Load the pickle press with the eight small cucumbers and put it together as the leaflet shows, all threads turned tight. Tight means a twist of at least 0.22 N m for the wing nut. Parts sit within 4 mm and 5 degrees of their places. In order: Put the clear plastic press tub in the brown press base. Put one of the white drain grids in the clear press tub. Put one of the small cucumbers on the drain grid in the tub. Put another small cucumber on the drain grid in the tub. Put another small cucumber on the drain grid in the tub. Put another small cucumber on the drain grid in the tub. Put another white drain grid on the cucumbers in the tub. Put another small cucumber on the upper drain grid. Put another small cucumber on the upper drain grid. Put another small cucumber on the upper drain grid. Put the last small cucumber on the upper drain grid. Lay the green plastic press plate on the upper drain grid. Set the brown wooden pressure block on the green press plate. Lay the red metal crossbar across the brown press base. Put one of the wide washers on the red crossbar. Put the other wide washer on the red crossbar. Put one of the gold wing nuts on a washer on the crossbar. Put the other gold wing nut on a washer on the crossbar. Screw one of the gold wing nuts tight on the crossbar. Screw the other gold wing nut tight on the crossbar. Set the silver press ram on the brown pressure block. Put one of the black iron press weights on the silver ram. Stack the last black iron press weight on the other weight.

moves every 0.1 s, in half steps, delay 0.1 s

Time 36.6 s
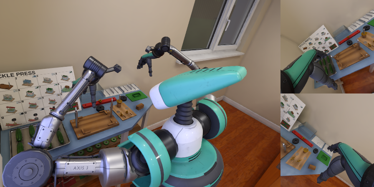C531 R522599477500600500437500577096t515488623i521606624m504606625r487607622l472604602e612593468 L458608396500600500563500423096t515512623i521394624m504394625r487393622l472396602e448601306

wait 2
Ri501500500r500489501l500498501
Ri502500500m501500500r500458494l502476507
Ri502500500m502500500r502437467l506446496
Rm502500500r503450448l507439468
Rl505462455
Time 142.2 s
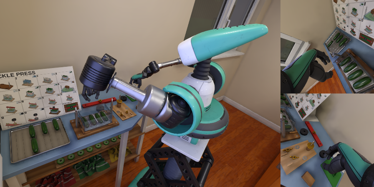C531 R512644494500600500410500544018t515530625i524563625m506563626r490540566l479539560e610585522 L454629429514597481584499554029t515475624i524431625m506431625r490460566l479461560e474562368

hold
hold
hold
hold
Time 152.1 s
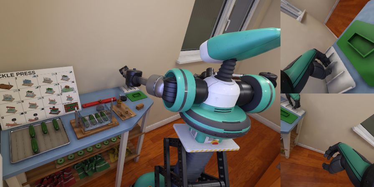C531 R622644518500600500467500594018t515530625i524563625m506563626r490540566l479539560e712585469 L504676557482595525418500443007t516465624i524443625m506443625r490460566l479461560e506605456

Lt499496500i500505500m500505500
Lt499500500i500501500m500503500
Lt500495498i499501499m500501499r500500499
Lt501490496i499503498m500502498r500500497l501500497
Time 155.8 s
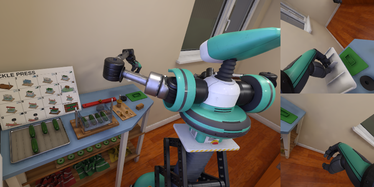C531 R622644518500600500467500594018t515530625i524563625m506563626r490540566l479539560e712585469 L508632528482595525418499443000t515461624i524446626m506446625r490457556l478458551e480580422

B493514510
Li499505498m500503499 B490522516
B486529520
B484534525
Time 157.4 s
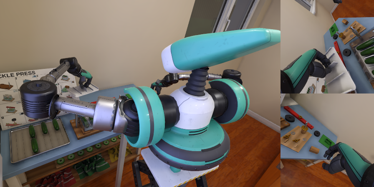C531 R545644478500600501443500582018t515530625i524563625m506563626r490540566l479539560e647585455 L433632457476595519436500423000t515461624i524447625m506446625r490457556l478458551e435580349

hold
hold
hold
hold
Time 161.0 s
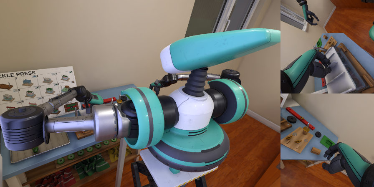C531 R544644478500600500442500582018t515530625i524563625m506563626r490540566l479539560e644585455 L458654432484594529419505441000t515461624i523446626m506446625r490457556l478458551e436587326

L500500500
hold
hold
L500516500
L500534500
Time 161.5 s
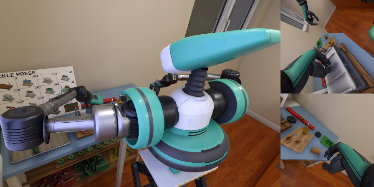C531 R544644478500600500442500582018t515530625i524563625m506563626r490540566l479539560e644585455 L458655432484594530419505441000t515461624i523446626m506446625r490457556l478458551e436588326

L500542498
L500538500
L500522500
Lt500494498i500503499
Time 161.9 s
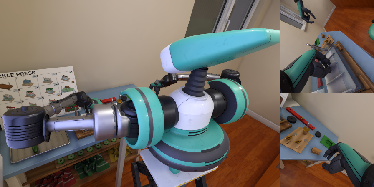C531 R544644478500600500442500582018t515530625i524563625m506563626r490540566l479539560e644585455 L458662432484594529419505441000t515461624i523446626m506446625r490457556l478458551e436589328

Lt500498500i500501500m500501500
Lt500501500i500499500m500499500
Lt500501500i500498500m500498500
Lt500502500i500498500m500498500
Lt500503500i500497500m500497500
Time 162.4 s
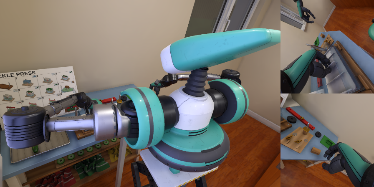C531 R544644478500600500442500582018t515530625i524563625m506563626r490540566l479539560e644585455 L458663432484594529420505441003t515463624i524445626m507444625r490457556l478458551e436589328

Lt500505500i500494500m500494500r500501501l500501501
Lt500503500m500495500r500501502l501503503
Lt500502500r500502506l500501504
Lr500501504l500501503
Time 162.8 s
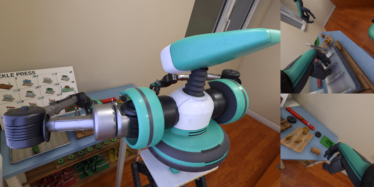C531 R544644478500600500442500582018t515530625i524563625m506563626r490540566l479539560e644585455 L458663432484594529420505441013t515467624i524439626m507439625r490459559l478460553e436589328

Ll500501505
Lr500502503
Lr500502503l501500504
Lr500501503l501500502
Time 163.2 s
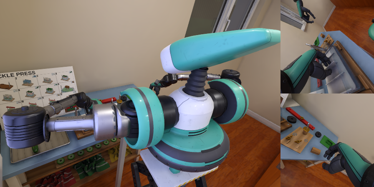C531 R544644478500600500442500582018t515530625i524563625m506563626r490540566l479539560e644585455 L458663432484594529420505441014t515467624i524439626m507438626r490460562l478461558e436589328

hold
L500496500r500499501
L500480500r500499501
L500456500r500499501
L502428500r500500501
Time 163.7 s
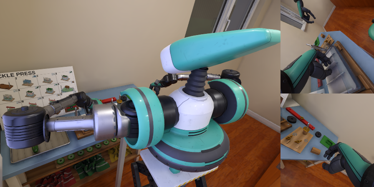C531 R544644478500600500442500582018t515530625i524563625m506563626r490540566l479539560e644585455 L458661432484594530419505441014t515467624i524439626m507438626r490460565l479461559e436589327

L500410498
L488402497
L472410494498500500500t500503500i500498500m500498500
L443444487492500496500t500508500i500492500m500492500
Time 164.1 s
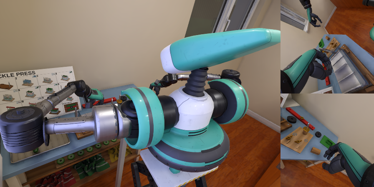C531 R544644478500600500442500582018t515530625i524563625m506563626r490540566l479539560e644585455 L457643432484594530419505441014t515467624i524438626m507438626r490460566l479461559e437586323

L417480483485500491500t500512500i500489500m500489500
L405510481483502491500
L405530479483502491500
L405538479484502493500e492496529
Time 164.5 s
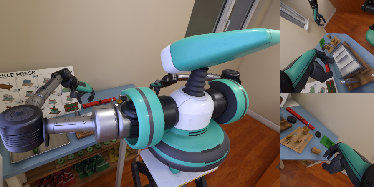C531 R544644477500600500442500582018t515530625i524563625m506563626r490540566l479539560e644585455 L442637429488597522419503441035t515478625i524428626m507428626r490460566l479461559e437586324

L407536479486502493500e488494539
L407534479486502493500e491496547
L407538479486500493500e491500555
L409542481484500493500
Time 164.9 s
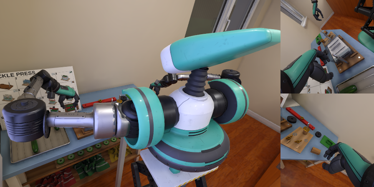C531 R544644477500600500442500582018t515530625i524563625m506563626r490540566l479539560e644585455 L421645424495599511419502442038t515480624i524427626m507427626r490460566l479461559e435585332

L415550483484502493500
L435564486
L455572490496500500500
L476564493
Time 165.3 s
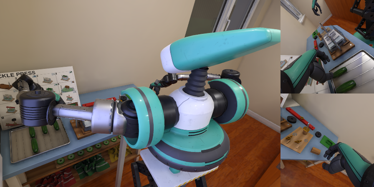C531 R544644478500600500442500582018t515530625i524563625m506563626r490540566l479539560e644585455 L404656420500600501418501443038t515480624i524427626m507427626r490460566l479461559e434588348

L492548498
L498526500
hold
L500500500
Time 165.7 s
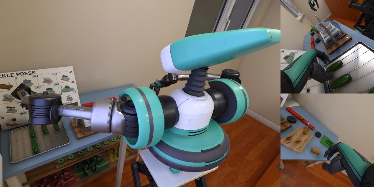C531 R544644478500600500442500582018t515530625i524563625m506563626r490540566l479539560e644585455 L401667419500600500418500443038t515480624i524427626m507427626r490460566l479461559e435593353

hold
hold
L506510500500498500500
L510524501
L510532501
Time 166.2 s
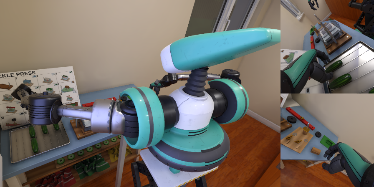C531 R544644478500600500442500582018t515530625i524563625m506563626r490540566l479539560e644585455 L401668419500600500418500442038t515480624i524427626m507427626r490460566l479461559e435593353

L508534502500498500500
L506530500
L502526500e501504512
L500514500e501500510
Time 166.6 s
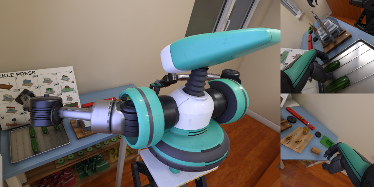C531 R544644478500600500442500582018t515530625i524563625m506563626r490540566l479539560e644585455 L403676419500600500419500441038t515480624i524427626m507427626r490460566l479461559e435596354

hold
hold
Lt500496500i500504500m500503500
Lt500494500i500506500m500506500
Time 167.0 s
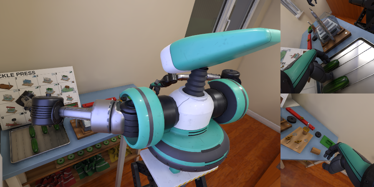C531 R544644478500600500442500582018t515530625i524563625m506563626r490540566l479539560e644585455 L403677419500600500419500441038t515480624i524427626m507427626r490460566l479461559e435596355

Li500506500
Lt500495500i500506500m500506500
Lt500496500i500506500m500506500
Lt500501500i500504500m500506500
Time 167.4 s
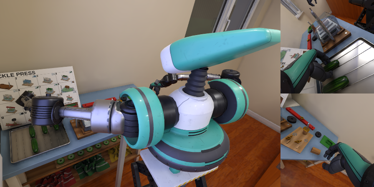C531 R544644478500600500442500582018t515530625i524563625m506563626r490540566l479539560e644585455 L403677419500600500419500441026t515474625i524434626m507433626r490460566l479461559e435596355

Lt501496499i499502499m500501499
Lt501490497i499503498m499502498r500499498l500499498
Lt501487497i499504498m499503498r500500497l501500497
Ll501500497
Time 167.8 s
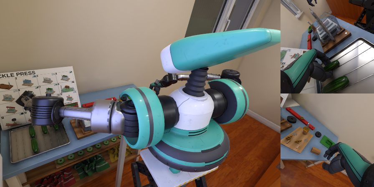C531 R544644478500600500442500582018t515530625i524563625m506563626r490540566l479539560e644585455 L403677419500600500419500441024t515474624i524436625m506435625r490460565l479461559e435596355

Lt500490498i499506499m500505498r500500497l501500497
Lr500500497
Ll500500498
L500496500r500500497l500500498
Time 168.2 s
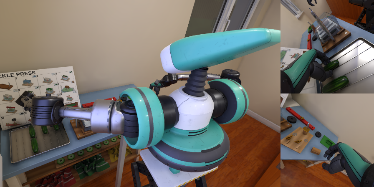C531 R544644478500600500442500582018t515530625i524563625m506563626r490540566l479539560e644585455 L403677419500600500419500441022t515473624i523436626m506435625r491460561l479461555e435596355

L500476500
L500454500r499499497l500499498
L500430498
L502416498
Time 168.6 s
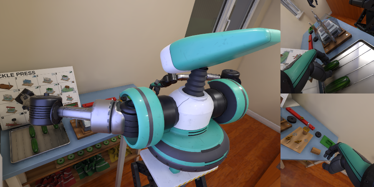C531 R544644478500600500442500582018t515530625i524563625m506563626r490540566l479539560e644585455 L403672419500600500419500441022t514473624i523436626m506435625r491460558l479460553e435594353

L500408500r500499499l500499499
L500408500
L504410500e497466484
L510412501498500500500r500498499l500499499e499468484
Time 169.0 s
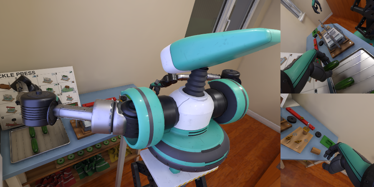C531 R544644478500600500442500582018t515530625i524563625m506563626r490540566l479539560e644585455 L403653419499600501419500441022t514473624i523436626m506435625r490459557l478459551e434587346

L530420506492500506500
L557432511487502515500
L583450515483502523500
L601470518479500527500
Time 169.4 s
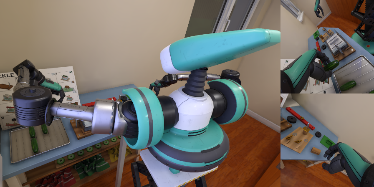C531 R544644478500600500442500582018t515530625i524563625m506563626r490540566l479539560e644585455 L409636420494600496419492442022t514473624i523436626m506435625r490457556l478458551e434581341

L609480520478500529500
L609484520478502529500
L605492520478502529500e502476536
L597502519479500527500e503470550
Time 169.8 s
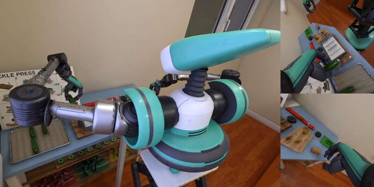C531 R544644478500600500442500582018t515530625i524563625m506563626r490540566l479539560e644585455 L431631424472594480423466446022t514473624i523436626m506435625r490457556l478458551e434579340

L575530514485500519500
L551558509491500511500
L524580503
L506584500
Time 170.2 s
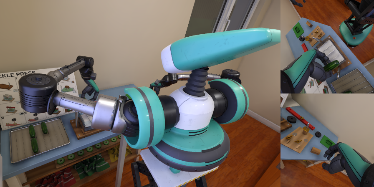C531 R545644478500600500442500582018t515530625i524563625m506563626r490540566l479539560e644585455 L447637426458586470430448451022t514473624i523436626m506435625r490457556l478458551e435575350

L498572500
L500552500
L502528500
hold
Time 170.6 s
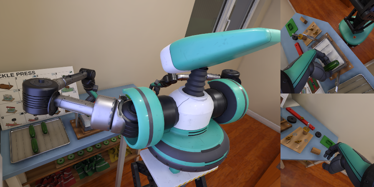C531 R544644478500600500442500582018t515530625i524563625m506563626r490540566l479539560e644585455 L448652426458586470429448452022t514473624i523436626m506435625r490457556l478458551e434580352

hold
hold
hold
L496510498500498500500
L494520498500496500500
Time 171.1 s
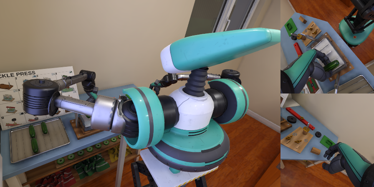C531 R544644478500600500442500582018t515530625i524563625m506563626r490540566l479539560e644585455 L448653426458586470429448451022t514473624i523436626m506435625r490457556l478458551e434580352

L494524498500496500500e500500504
L496522500
L498512500
L500504498t501493498i500504499m500503499
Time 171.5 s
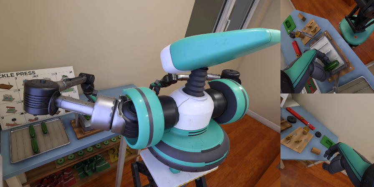C531 R544644478500600500442500582018t515530625i524563625m506563626r490540566l479539560e644585455 L447658426459586469431448450022t514473624i523436626m506435625r490457556l478458551e434581352

Lt500498500i500501500m500501500
Lt500501500i500499500m500499500
L500500500t500501500i500499500m500499500
Lt500501500i500498500m500498500
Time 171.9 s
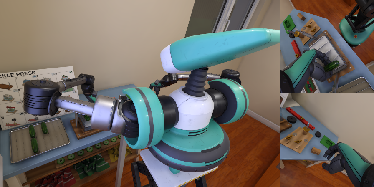C531 R544644478500600500442500582018t515530625i524563625m506563626r490540566l479539560e644585455 L447659426459586469431448450024t514474624i524435626m506434626r490457556l478458551e434581352

Lt500502500i500497500m500498500
Lm500498500
Lt500501500i500497500r500501502l500501501
Lt501500500r500502506l501502505
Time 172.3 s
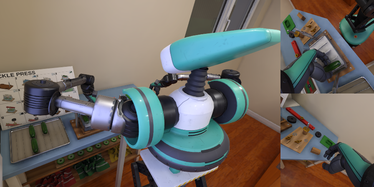C531 R544644478500600500442500582018t515530625i524563625m506563626r490540566l479539560e644585455 L447659426459586469431448450029t514476624i524432626m506432626r490457556l478458551e434581352

Li500499500m500499500r500501505l500502504
Lr500501503l501502504
Lr500500502l500501504
Ll501500504
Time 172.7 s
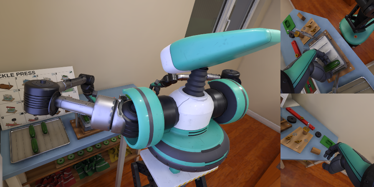C531 R544644478500600500442500582018t515530625i524563625m506563626r490540566l479539560e644585455 L447659426459586469431448450030t515476624i524430626m506431626r490459561l478460555e434581352

L500498500r500500502
L500490500r500500502
L500482500r500500502l500500501
L502480500r500500502
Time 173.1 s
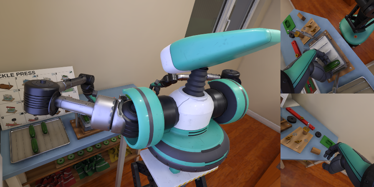C531 R544644478500600500442500582018t515530625i524563625m506563626r490540566l479539560e644585455 L447658426459586469431448450031t515476624i524430626m506431626r490459564l479461559e434581352

L502482500
L500488500r500501501
hold
hold
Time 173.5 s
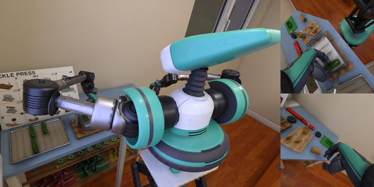C531 R544644478500600500442500582018t515530625i524563625m506563626r490540566l479539560e644585455 L447654426459586469431449450031t515476624i524430626m506431626r490459565l479461560e434580351

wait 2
R500500500 L500502500
hold
R500502500e498492498 Le500488504
Re498486498 Le502480504
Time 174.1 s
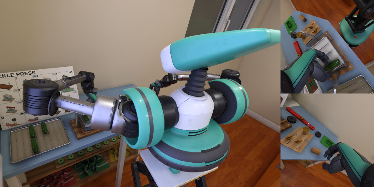C531 R544644478500600500442500582018t515530625i524563625m506563626r490540566l479539560e644585455 L447655426459586469431448450031t515476624i524430626m506431626r490460566l479461560e434580352

Re498480498 Le504478506
Re496482498 Le504480506
Re496476496 Le504474508
Re496474496 L500502500e505472510
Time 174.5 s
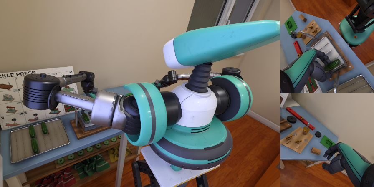C531 R544644478500600500442500582018t515530625i524563625m506563626r490540566l479539560e644581454 L447654426459586469431448450031t515476624i524430626m506431626r490460566l479461560e435576353

Re494472498 Le505470510
Re494478498 Le505474510
Re494478496 Le504476508
Re494472496 Le507470510
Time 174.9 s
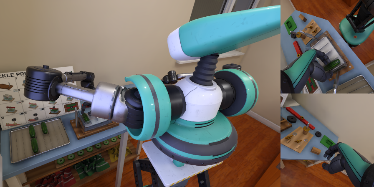C531 R544644478500600500442500582018t515530625i524563625m506563626r490540566l479539560e642576454 L447655426459586469431448450031t515476624i524430626m506431626r490460566l479461560e436570355

R500500498e492468498 Le507466514
Re492472498 Le507470514
Re492474498 Le507472512
R500500500e492472498 Le507472512
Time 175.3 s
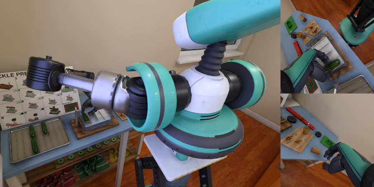C531 R544644478500600500442500582018t515530625i524563625m506563626r490540566l479539560e641570454 L447655426459586469431448450031t515476624i524430626m506431626r490460566l479461560e438563357

Re492474498 L500500500e507474514
R502500500e492478498 Le507478510
Re494482500 Le504482508
Re496488500 Le502486506
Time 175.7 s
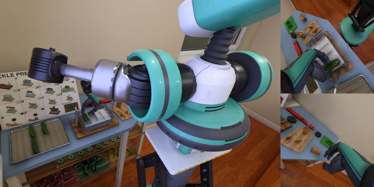C531 R544644478500600500442500582018t515530625i524563625m506563626r490540566l479539560e639564453 L447655426459586469430448450031t515476624i524430626m506431626r490460566l479461560e439558360

R500498500e498492500 L500498500e502492504
Re498492498 Le500494500
hold
L500500498
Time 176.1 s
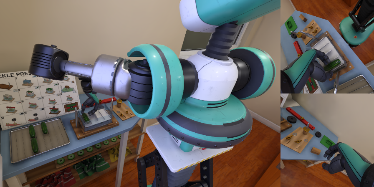C531 R544644478500600500442500582018t515530625i524563625m506563626r490540566l479539560e638562453 L447655426459586469430449450031t515476624i524430626m506431626r490460566l479461560e440556361

hold
hold
hold
L500474500
L500448500
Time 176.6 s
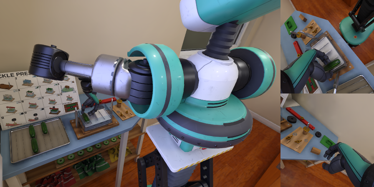C531 R544644478500600500442500582018t515530625i524563625m506563626r490540566l479539560e638562453 L447655426459586469430449450031t515476624i524430626m506431626r490460566l479461560e440556361

L500422500
Re502500500 L500402498e492462472
L494392496e492460470
L488398497500496500500t500502500i500498500m500498500e496466472
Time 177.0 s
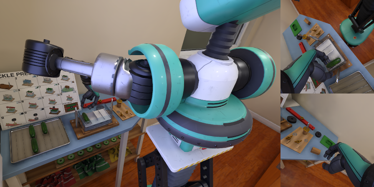C531 R544644478500600500442500582018t515530625i524563625m506563626r490540566l479539560e638562453 L447639426459586470431449450031t515476624i524430626m506431626r490460566l479461560e438550356

L482430497502486498500
L478468493502474498500t500502500
L478486495504466500500
L482496497506464500500
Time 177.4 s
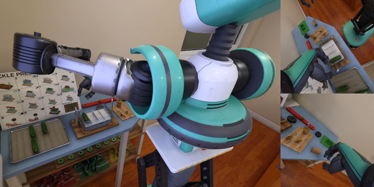C531 R545644478500600501442500582018t515530625i524563625m506563626r490540566l479539560e638562453 L443624425463587467436450442034t515478624i524428626m506429626r490460566l479461560e437545350

L484500497508464500500
L484504497508464500500
L482506495506464500500
L480508495506464500500
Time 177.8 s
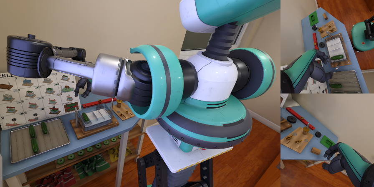C531 R544644478500600501442500582018t515530625i524563625m506563626r490540566l479539560e638562453 L440624424473589463454454424035t515478624i524428626m506429626r490460566l479461560e437546345

L480510495506464500500
L480510495508464500500e499500484
L478512495508464500500e499500484
L478514495508464500500e501500484
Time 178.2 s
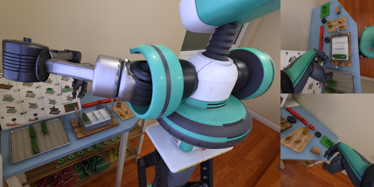C531 R544644478500600500442500582018t515530625i524563625m506563626r490540566l479539560e638561453 L435627423485591461479459411035t515478624i524428626m506429626r490460566l479461560e436547341

L478518493508464500500
L476516493508464500500
L476516493506464500500
L478518493506464500500
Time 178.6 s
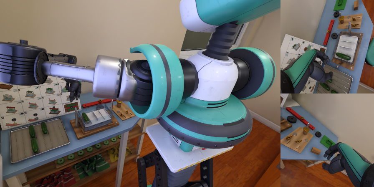C531 R544644478500600501442500582018t515530625i524563625m506563626r490540566l479539560e638562453 L431630422495593463500463407035t515478624i524428626m506429626r490460566l479461560e436548338

L478518493508464500500
L476516493508464500500
L476516493508462500500
L478518493508462500500
